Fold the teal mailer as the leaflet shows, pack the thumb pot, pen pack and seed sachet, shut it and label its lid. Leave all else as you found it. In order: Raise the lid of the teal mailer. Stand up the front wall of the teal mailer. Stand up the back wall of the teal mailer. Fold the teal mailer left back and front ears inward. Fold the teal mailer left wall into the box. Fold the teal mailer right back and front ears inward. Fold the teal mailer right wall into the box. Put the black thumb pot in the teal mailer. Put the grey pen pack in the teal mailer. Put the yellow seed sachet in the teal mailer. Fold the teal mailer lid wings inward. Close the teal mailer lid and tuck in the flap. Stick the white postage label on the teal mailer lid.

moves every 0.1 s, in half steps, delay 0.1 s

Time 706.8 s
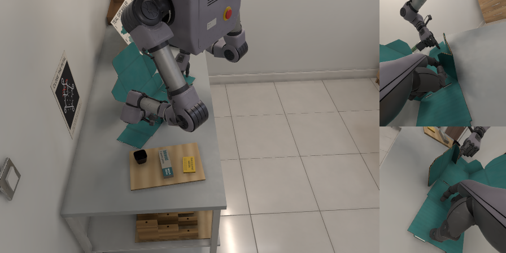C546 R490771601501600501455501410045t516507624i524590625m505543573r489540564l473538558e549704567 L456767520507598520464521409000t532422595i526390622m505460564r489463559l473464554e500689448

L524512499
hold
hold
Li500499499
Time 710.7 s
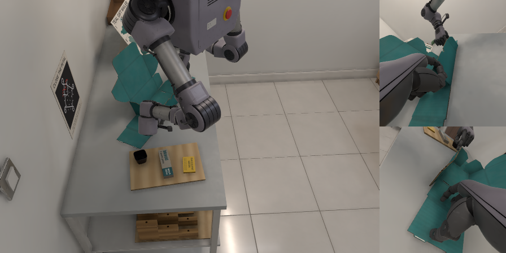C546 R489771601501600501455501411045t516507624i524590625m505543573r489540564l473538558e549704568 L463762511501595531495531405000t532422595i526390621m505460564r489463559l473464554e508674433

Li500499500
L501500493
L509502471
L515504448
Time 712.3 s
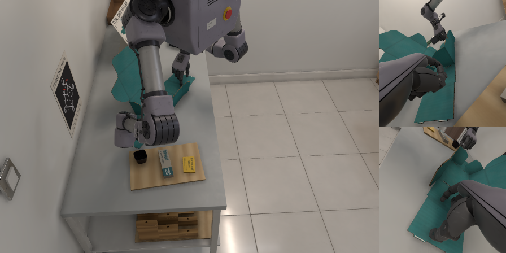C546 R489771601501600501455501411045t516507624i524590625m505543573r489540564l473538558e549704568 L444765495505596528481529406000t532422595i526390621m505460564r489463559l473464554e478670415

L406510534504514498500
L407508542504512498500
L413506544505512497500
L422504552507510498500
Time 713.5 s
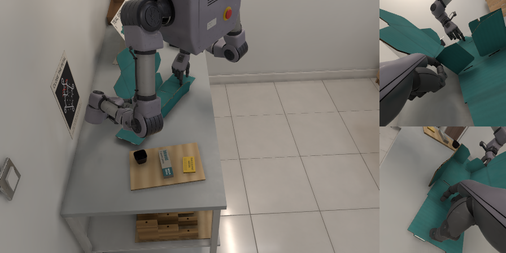C546 R489771602501600501455501411045t516507624i524591625m505543573r489540564l473538558e549704568 L420765531513593535467537413000t532422595i526390622m505460564r489463559l473464554e461699450

L537490481
L523494488
hold
hold
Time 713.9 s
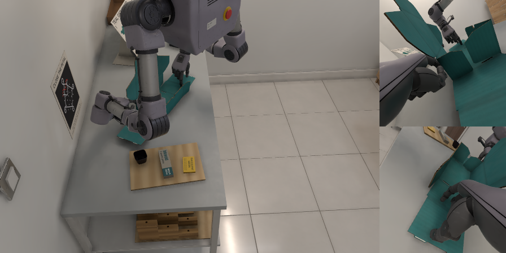C546 R490771601501600501456501410045t515507624i524590625m505543573r489540564l473538558e549704568 L426763529513593535468537413000t532422595i526391622m505460564r489463559l473464554e467696445

L498502496
L473504482
L445504466
L437502442
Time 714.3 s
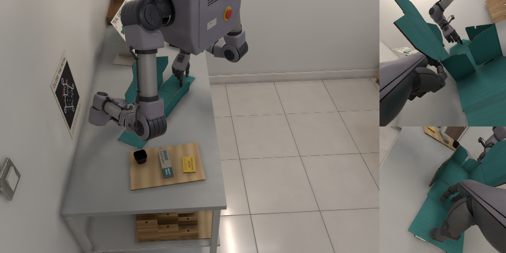C546 R490771601501600501456501410045t515507624i525591625m505543573r489540564l473538558e549704567 L422764526513593535468537413000t532422595i526390621m505460564r489463559l473464554e465696444

L451502428
L474502450
L491500482
hold
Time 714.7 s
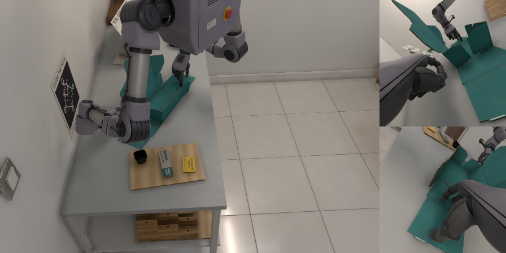C546 R490771601501600501456501410045t515506624i524590625m505543573r489540564l473538558e549704568 L414764515513593535468537413000t532422595i526390621m505460564r489463559l473464554e452690435

hold
hold
R501520496 B500499500
R495520493 B499496500
R489520491 B498493500
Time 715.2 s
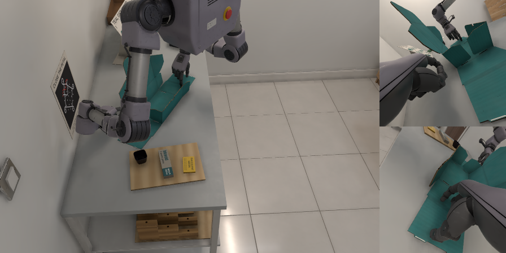C546 R490771601501600501456501410045t515507624i524590625m505543573r489540564l473538558e549704567 L414764515513593535467537413000t532422595i526390621m505460564r489463559l473464554e452690435

R485520487 B497490500
R482520485 B496488500
R479520485 B495488500
R479520485 B495487500
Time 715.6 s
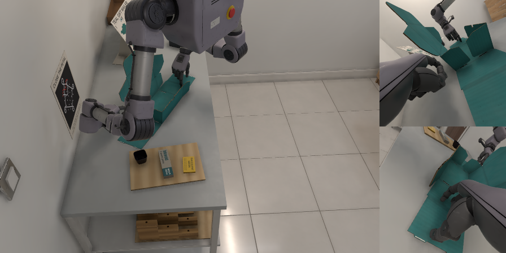C546 R490771601501600501456501410045t515507624i524590625m505543573r489540564l473538558e549704567 L417764518513593535467537413000t532422595i526390621m505460564r489463559l473464554e456690437

R482520485 B496488500
R486520486 B497490500
R489520488 B498492500
R494520492 B498494500
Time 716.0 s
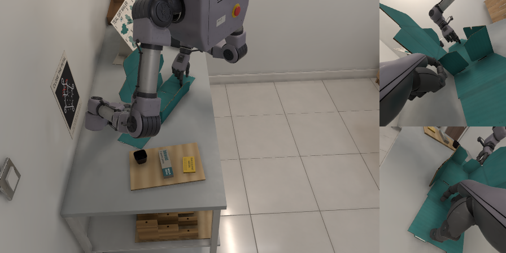C546 R490771601501600501456501410045t515507624i524590625m505543573r489540564l473538558e548705567 L422764521513593535467537413000t532422595i526390621m505460564r489463559l473464554e461690440

hold
R503520497
hold
hold
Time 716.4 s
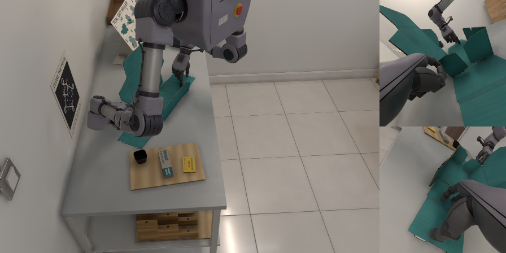C546 R490771601501600501456501410045t515507624i524590625m505543573r489540564l473538558e548705567 L424764521513593535467537413000t532422595i526390621m505460564r489463559l473464554e462690441

R500506497500500500500
R500512494
R501518496503502500500
R501522496
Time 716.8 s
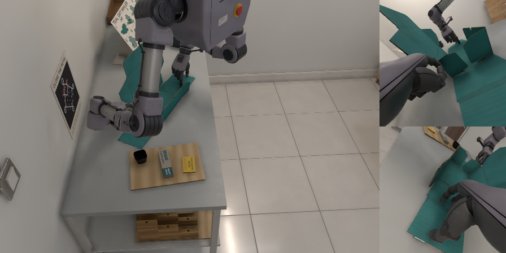C546 R489771601501600500456500410046t515505624i524589625m505543573r489540564l473538558e548705567 L424764521513593535467537413000t532422595i526390621m505460564r489463559l473464554e462690441

hold
hold
L474494462495500503500
L448488428489500504500
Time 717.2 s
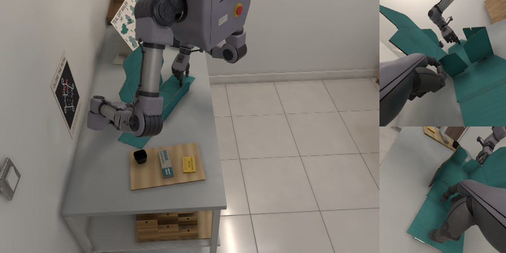C546 R489771601501600500456501410046t515505624i524589625m505543573r489540564l473538558e548705566 L423764521513593535468537413000t532422595i526390621m505460564r489463559l473464554e462690441

L440484413486498504500
L458486423488500505500
L512488439486506507500
L570490457486510507500
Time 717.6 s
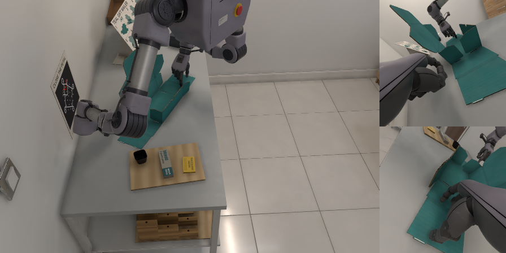C546 R489771601501600500456501410046t515504624i524588625m505543573r489540564l473538558e548705566 L413761503509596525466527410000t532422595i526390621m505460564r489463559l473464554e452679430

L600492469485512506500
R503522497 L595490470486514507500
L555492481492508504500
L521498491
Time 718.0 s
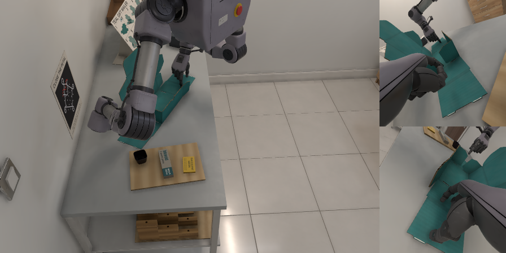C546 R489771601501600500456501410046t515505624i524588625m505543573r489540564l473538558e548705566 L433759497507599515457516411000t532422595i526390621m505460564r489463559l473464554e459670420

hold
L498500499
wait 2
Lt500502502
Lt499515515i500502501m500500502
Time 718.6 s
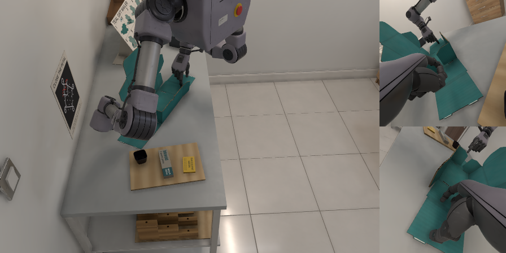C546 R489771601501600500456501410046t515505624i524588625m505543573r489540564l473538558e548705566 L433759496507599514457516411000t532422595i526390621m505460564r489463559l473464554e461669420

Lt494547531i500504503m500499505r500499503l500500501
Lt488574528i500505503m500498507r500499504l500499503
Lt485567515m500499506r500498506l500499504
Lt488548499m500498505l500499504
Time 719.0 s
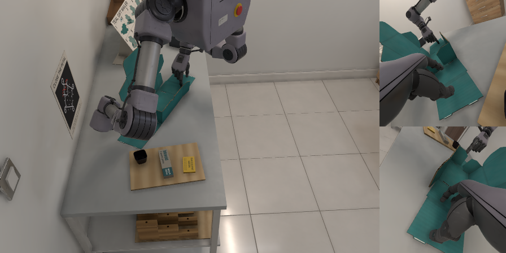C546 R489771601501600500456501410046t515505624i524588625m505543573r489540564l473538558e548705566 L433759496507599514457516411036t525477627i526394624m505458569r489462562l473463556e461669420

Lt493524496m500498504r500498504
Lt497512497r500499502
hold
hold
hold
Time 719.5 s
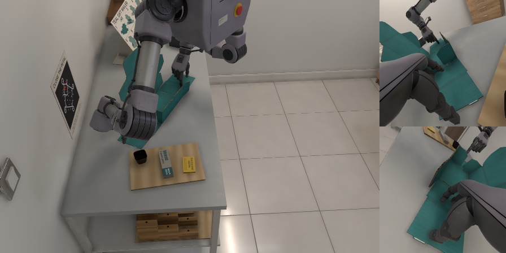C546 R489771601501600500456501410046t515505624i524588625m505543573r489540564l473538558e548705566 L433759496507599514457516411071t515512623i526397625m505456574r489460566l473463559e461669420

hold
L496512492t500498501i500502501
L495522488t500495501i500505500
L493526486t500492501i499508500
L492526485t500489501i499509500
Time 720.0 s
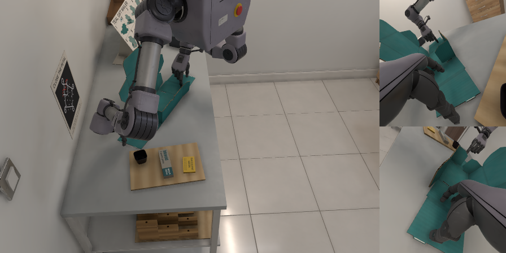C546 R489771601501600500456501410046t515505624i524588625m505543573r489540564l473538558e548705566 L433762495507599514457516411066t515510624i525401626m505456574r489460566l473463559e461670421

L492528485t500488501i499510497
L493526486i499511492
L496522492i500511488
L498518496t500499496i500509487
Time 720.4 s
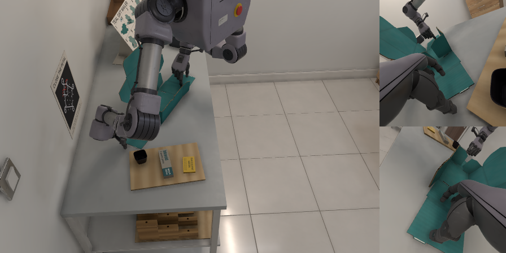C546 R489771601501600500456501410046t515505624i524588625m505543573r489540564l473538558e548705566 L431768492507599514457516411045t515496626i524416621m505456574r489460566l473463559e462674423

L500516497t500496492i500509491
L500514497t500492488i500504496
L500508497t500490486i500503499
Lt500490490i500503500
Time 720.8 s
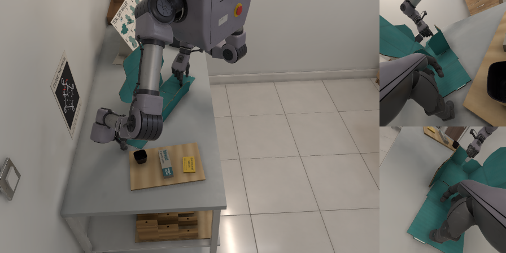C546 R489771601501600500456501410046t515505624i524588625m505543573r489540564l473538558e548705566 L431771493507599514457516411034t516489616i523425610m505456574r489460566l473463559e464677426

Lt500497499i500501500
Lt500495501i499508498m500500499r500500499l500500499
Lt500497499i500501500m500501500r500500499l500499500
Lt500499497m500500501r500501500
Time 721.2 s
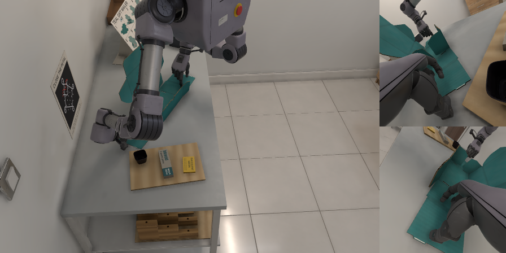C546 R489771601501600500456501410046t515505624i524588625m505543573r489540564l473538558e548705566 L431771492507599514457516411024t516482611i523430609m505456574r489460566l473463559e464677426

Lt500500498m500500501r500500501l500500501
L497498497t500499499
Lt500498500
hold
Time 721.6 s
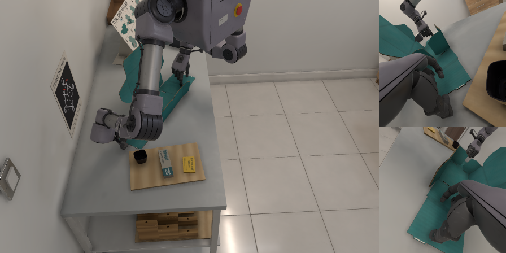C546 R489771601501600500456501410046t515505624i524588625m505543573r489540564l473538558e548705566 L431771492507599514457516411023t516480608i523428609m505456575r489460566l473462560e464677426

hold
L503518503
L505532507
L503524505
hold
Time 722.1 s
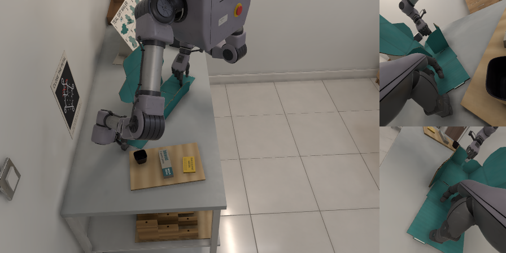C546 R489771601501600500456501410046t515505624i524588625m505543573r489540564l473538558e548705566 L432775493507599514457516411022t516479608i523428609m505456575r489460567l473462560e466681429

hold
L501504498
L503504500
L505502504t498501502
L507500511
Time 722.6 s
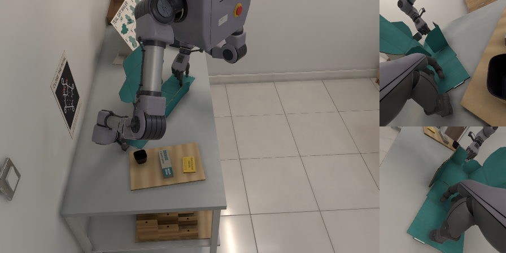C546 R489771601501600500456501410046t515504624i524588625m505543573r489540564l473538558e548705566 L432775494507599514457515411021t516479607i523428609m505456575r489460567l473462560e466681430

L510500516
L510502516
L508502512
L507502511t500497500
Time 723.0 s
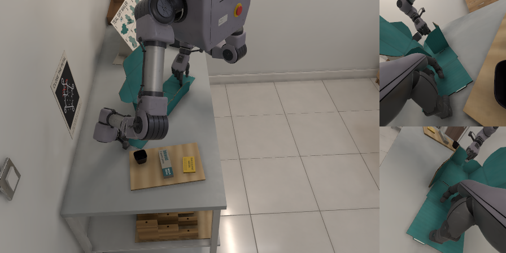C546 R489771600501600500456500410047t515503624i524587625m505543573r489540564l473538558e548705567 L433774496507599513457515411024t515482609i523428609m505456575r489460567l473462560e468682431

L505500509
L506496508t501495499
L505490507t501493498
L505488507t501491497
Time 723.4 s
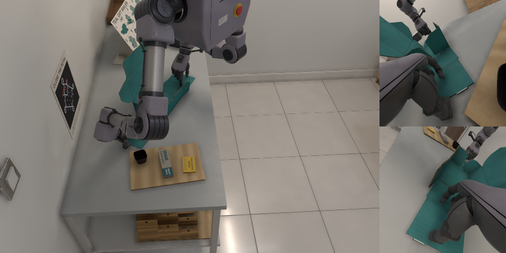C546 R489771601501600500456500410047t515503624i524587625m505543573r489540564l473538558e548705566 L433774496507599513457515411027t514484610i523428609m505456575r489460567l473462560e468682430

L505490507t501490497
Lt502489497
Lt502488497
Lt502487496
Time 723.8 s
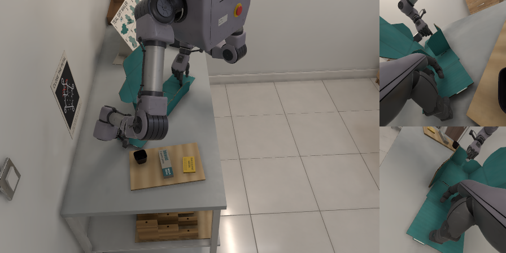C546 R489771600501600500456500410047t515503624i524587625m505543573r489540564l473538558e548705567 L433772496507599513457515411027t514484610i523428609m505456575r489460567l473462560e468681429

hold
L505492509t502487497
L508482512
L510472516
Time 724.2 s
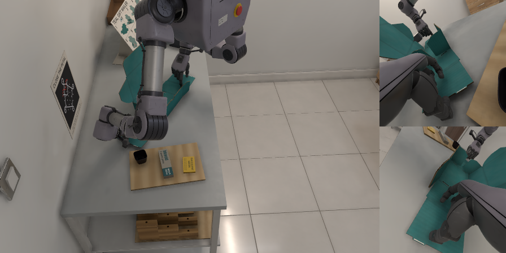C546 R489771600501600500456500410047t515503624i524587625m505543573r489540564l473538558e548705567 L433772496507599513457515411026t515484609i523428609m505456575r489460567l473462560e468681429

L513468522t502487498
L515466528
L519466534
L523470541t501486498
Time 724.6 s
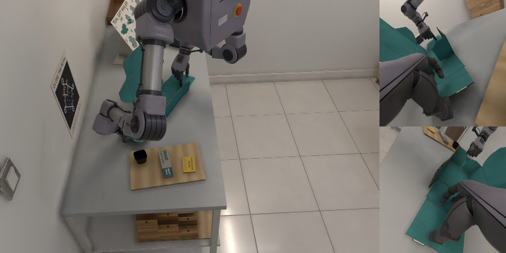C546 R489771600501600500456500410048t515502624i524586625m505543573r489540564l473538558e548705567 L434765498506599513457514411027t515484609i523428609m505456575r489460567l473462560e467677426

L527474549t501486499
L530482554
L532490555t501487499
L530502554
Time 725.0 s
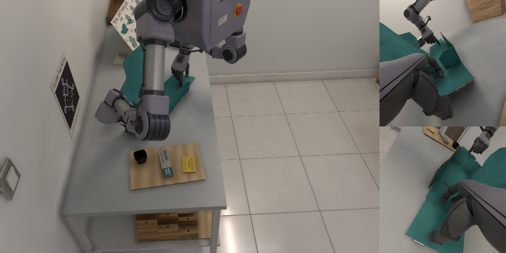C546 R489771600501600500456500410048t515502624i524585625m505543573r489540564l473538558e548705567 L437757506506599512457514411023t516481607i523428609m505456575r489460567l473462560e471678427

L528512547
L522508542t500501501
L520508538t500503501
L515506526t500504501
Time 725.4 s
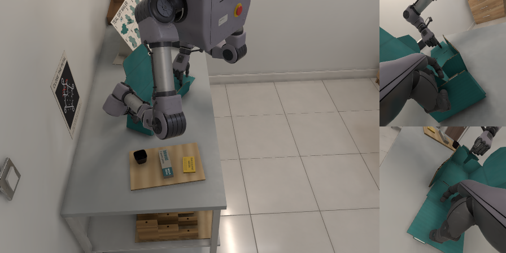C546 R489771601501600500456501410046t515505624i524588625m505543573r489540564l473538558e548705566 L443758517507599514457515411014t516471607i523428609m505456575r489460567l473462560e483688438

Lt500504501
L493482489t500503501
L486458473t500503501
L475456453
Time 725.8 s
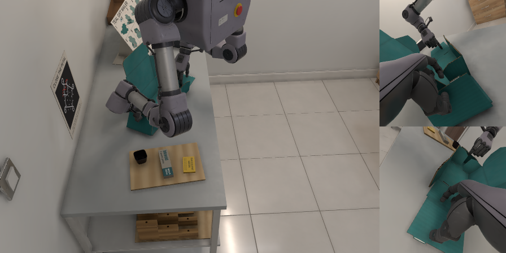C546 R489771601501600500456501410046t515505624i524588625m505543573r489540564l473538558e548705566 L445757520507599514457516411019t516477608i523428609m505456575r489460567l473462560e485690441

L464472434500498500500t500502500
L458484423499498502500t500501500
L456486419499498502500
L456486419500496500500
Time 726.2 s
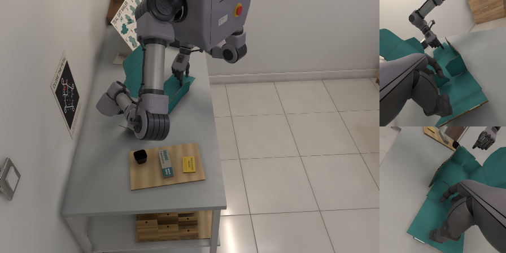C546 R489771601501600500456501410046t515504624i524588625m505543573r489540564l473538558e548705566 L438750507506599513457515411022t516479609i523428609m505456575r489460567l473462560e467673422

L458488420
L468492442499498502500
L485496477
hold
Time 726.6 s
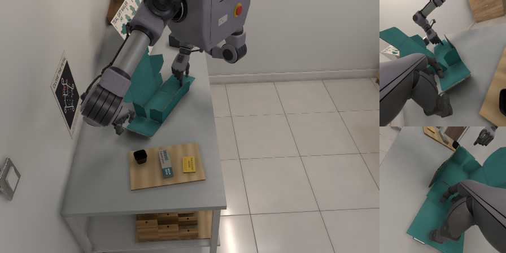C546 R489771601501600500456500410047t515504624i524587625m505543573r489540564l473538558e548705566 L429747491505599513459514410022t516479609i523428609m505456575r489460567l473462560e438644414

hold
hold
L500500497t507496501i500495503m500500502
Lt529481502i502476508m500497521r500501510l500500502
Lt545461494i505450502m500462549r500488537l500498519
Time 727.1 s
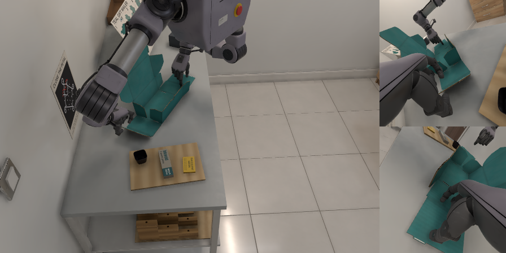C546 R489771601501600500456501410046t515504624i524588625m505543573r489540564l473538558e548705566 L429747491505599513459514410022t517479609i523427610m505456575r489460567l473462560e437643414

Lt543443479i506441489m500408537r496443552l494469542
Lt517437466i505455480m500399508r492402525l486432534
Lt496453470i502481487r492413498l483420505
Lt492477484i501493493m500476484l488444484
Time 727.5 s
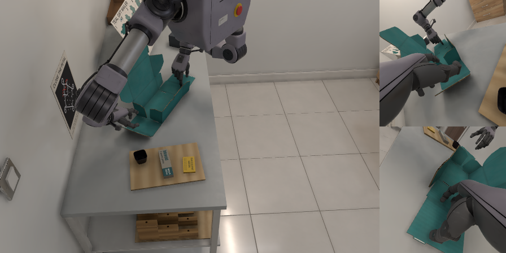C546 R489771601501600500456501410046t515504624i524588625m505543573r489540564l473538558e548705566 L429747491505599513459514410038t571423592i529365605m505376623r485409622l468435602e437643414

Lt492493497i500499500m500499498r499489492
Lt494504507i499505505m500536517r501514509l500498499
Lt488511514i498519516m500588506r506564515l506526515
Lt481518515i497523517m500601463r508597481l515569508
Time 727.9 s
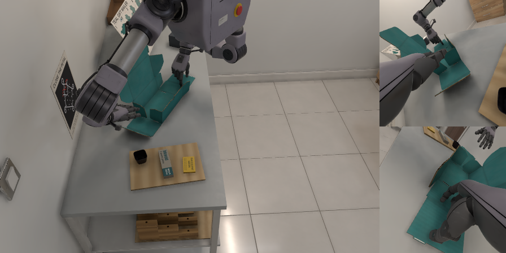C546 R489771601501600500456501410046t515504624i524588625m505543573r489540564l473538558e548705566 L429747491505599513459514410025t560401579i530360601m505361614r481365607l456380587e437643414

Lt478517511i498519513m500567442r506581449l516580471
Lt484510506m500523454r502538445l511555455
Lt491506503i499508504m500502484l503518463
Lt497503500i499506503m500500493
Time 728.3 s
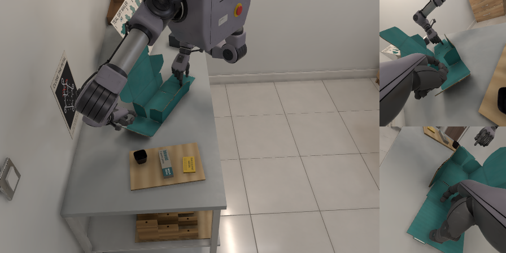C546 R489771601501600500456501410046t515504624i524588625m505543573r489540564l473538558e548705566 L429747491505599513459514410000t536419594i527384619m505460572r489464571l473464571e437643414

Lt498502500m500499495r500499494l500500495
R501512498 Ll500499496
R501496498503500500500 Ll500499496
R500480500
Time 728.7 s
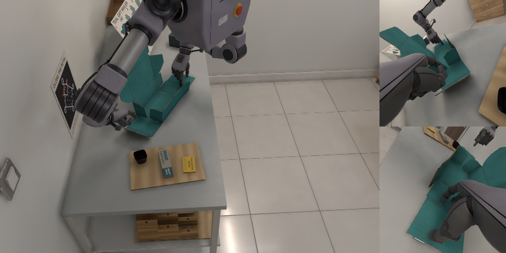C546 R489771601501600500456501410046t515504624i524588625m505543573r489540564l473538558e548705566 L429747491505599513459514410000t533422595i526390622m505460565r489463560l473465556e437643414

R500468500t500499500i500501500m500500502r500500502l500500501
R502474501
hold
R499498502
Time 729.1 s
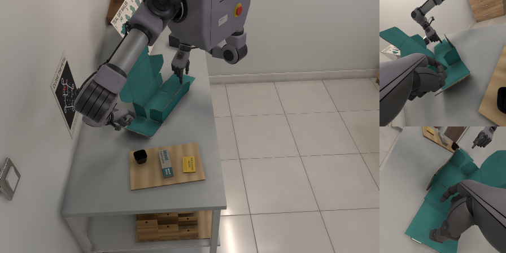C546 R489766601501600501456502410046t515505624i524589625m505543574r489540566l473538559e549705565 L429747491505599513459514410000t532422595i526390622m505460564r489463559l473464554e437643414

hold
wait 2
R498502499
R497502497
hold
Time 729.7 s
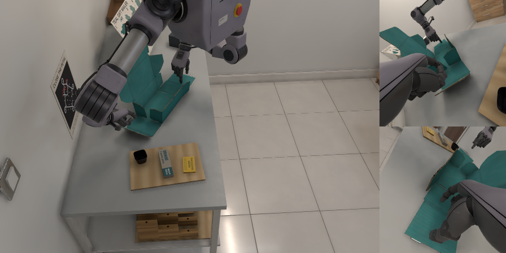C546 R489766601501600502456502410047t515504624i524589625m505543574r489540566l473538559e548705565 L429747491505599513459514410000t532422595i526390622m505460564r489463559l473464554e437643414

R497500500
hold
hold
hold
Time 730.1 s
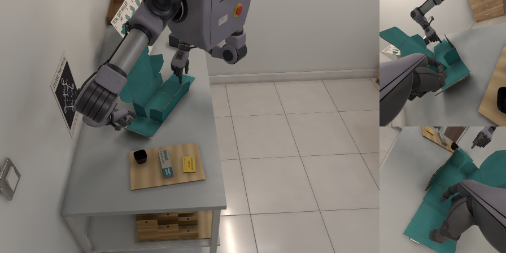C546 R489766601501600502456502410047t515504624i524589625m505543574r489540566l473538559e548705565 L429747491505599513459514410000t532422595i526390622m505460564r489463559l473464554e437643414

Rt510506501i501507499m500500503
Rt539527497i502524494m500506524r500498512l500499504
Rt555553481i504538486m500543550r499515541l500502522
Rt544572463i505542477m500596533r495563551l494533544
Rt504575454i503530479m500602502r491602519l486572532
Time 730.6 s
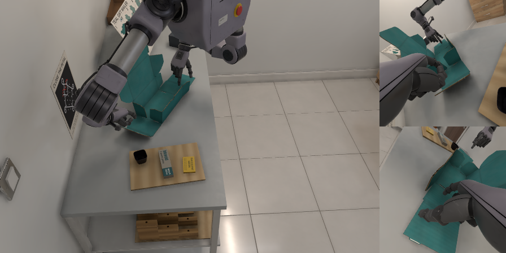C546 R489766601501600502456502410037t564539616i527619617m505563616r489544595l473537573e548705565 L429747491505599513459514410000t532422595i526390622m505460564r489463559l473464554e437643414

Rt487550467i502516486m500568477r492588491l483581502
Ri501505495m500514490r496538486l490547489
Rt491506498i500498502m500496503r499507495l497513491
Rt494496508i499489511m500457521r502480513l501497502
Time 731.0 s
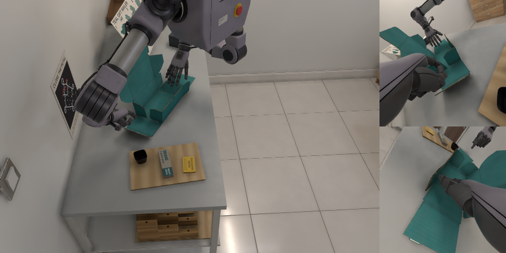C546 R489766601501600501456502410028t560601576i530641599m505647608r481638604l457616592e548705565 L429747491505599513459514410000t532422595i526390622m505460564r489463559l473464554e437643414

Rt490487514i498483515m500410502r506434513l507467512
Rt482481516i498479515m500403463r508403479l515429495
Rt479482512i498479512m500438439r506422447l515427466
Rt484489505i498485507m500481453r502465445l508456454
